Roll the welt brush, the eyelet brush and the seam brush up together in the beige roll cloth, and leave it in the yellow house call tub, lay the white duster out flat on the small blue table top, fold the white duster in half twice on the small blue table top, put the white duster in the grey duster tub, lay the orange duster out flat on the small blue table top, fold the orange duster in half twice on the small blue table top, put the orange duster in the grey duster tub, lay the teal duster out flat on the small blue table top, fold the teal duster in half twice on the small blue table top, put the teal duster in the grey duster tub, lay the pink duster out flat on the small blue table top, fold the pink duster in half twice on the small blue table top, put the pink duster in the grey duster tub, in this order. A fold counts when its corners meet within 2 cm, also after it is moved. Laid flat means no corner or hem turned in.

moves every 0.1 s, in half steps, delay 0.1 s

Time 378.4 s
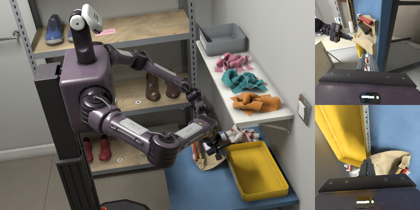C534 R551781558538586532411544490002e487695475 L539789619527530409514592535013e453719684

L470488498527510477500
L470490498527510479500
L472490499527510479500
L474490501529512479500
L476490501529512479500
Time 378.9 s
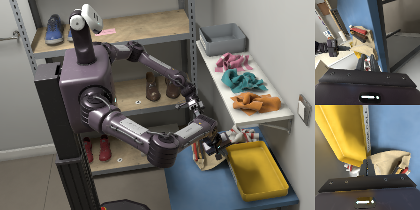C534 R551781558539586532411544490002e487695475 L532786619527548416537575555016e448710693

L476492499526512481503
L476494499526514483500
L478492497528516485500
L480494496527516489504
L483494492527518491500
